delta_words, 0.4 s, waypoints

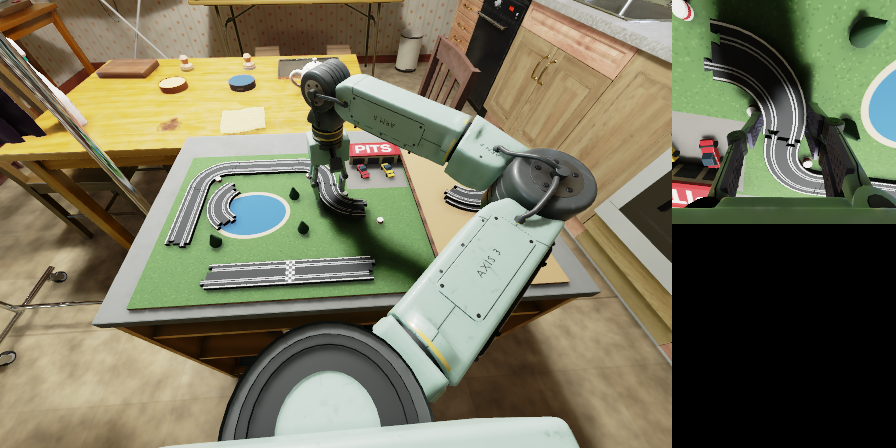R -18 448 466, 0 100 0, -97 0 -23, 53. Base. Head -4 52. Camera 1328, 0 79 61, 100 0 0

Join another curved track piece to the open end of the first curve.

R left 3 down 1 away 12 tipaway 0 close 6 E500500
